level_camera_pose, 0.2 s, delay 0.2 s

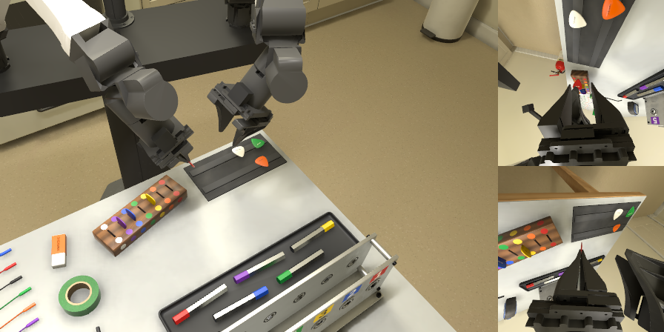R -82 626 557, 57 82 -7, 71 -44 54, 1. L 2 600 597, -55 80 -26, 68 24 -69, 36. Camera 709, 5 76 65, 100 -6 0
R479656389557582493571456554001 L500650399445580474568524431036

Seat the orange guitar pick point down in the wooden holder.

R470658385539588473566494575000 L506656404463591481591532475036
